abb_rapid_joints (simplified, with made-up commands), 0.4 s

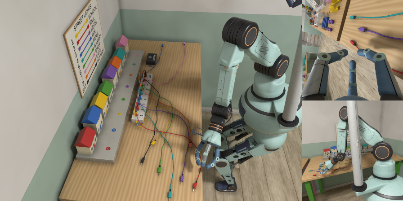R joints -45 35 133 157 48 -6, 265 447 822, 26 78 -57, -18 -54 -82, 29, tips 0 -22 146, 19 11 147, -19 11 146. Torso joints 211. Base. Camera 389 1077 1790, 11 -71 -69, -99 -13 -2
MoveAbsJ [-45.4,35.0,133.3,157.0,47.9,-6.0], v10, fine, tool0;
g_MoveTo 28.5;
Set_thumb [0.0,-22.0,146.4];
Set_index [19.4,11.1,146.8];
Set_middle [-19.4,11.2,146.4];
Set_torso [210.7];
Set_base [0.0,0.0,0.0];

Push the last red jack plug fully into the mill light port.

MoveAbsJ [-46.6,37.8,128.1,156.7,45.6,-4.9], v80, fine, tool0;
g_MoveTo 20.7;
Set_thumb [0.0,-20.1,145.9];
Set_index [15.9,9.1,145.3];
Set_middle [-16.9,9.7,145.4];
Set_base [0.2,0.0,0.0];
